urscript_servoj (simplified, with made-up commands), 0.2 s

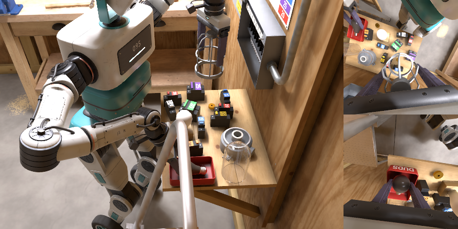R joints 109 60 -121 133 67 -55 50, 423 -181 36, 37 21 -90, -50 87 0, 59. L joints 142 42 -113 114 -50 90 -58, 350 170 253, 0 0 -100, -85 53 0, 106. Torso joints 369. Base. Camera 699 -778 902, -35 64 -69, 89 46 -2
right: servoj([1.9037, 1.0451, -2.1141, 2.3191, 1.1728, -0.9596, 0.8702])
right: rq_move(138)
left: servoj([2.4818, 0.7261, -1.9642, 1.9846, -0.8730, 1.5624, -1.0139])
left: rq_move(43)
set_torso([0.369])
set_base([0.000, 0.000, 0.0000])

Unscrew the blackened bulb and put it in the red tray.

right: servoj([1.9022, 1.0437, -2.1164, 2.3126, 1.1815, -0.9604, 0.8615])
right: rq_move(118)
left: servoj([2.4818, 0.7241, -1.9637, 1.9823, -0.8721, 1.5634, -1.0142])
left: rq_move(67)
set_base([0.000, 0.000, 0.0002])
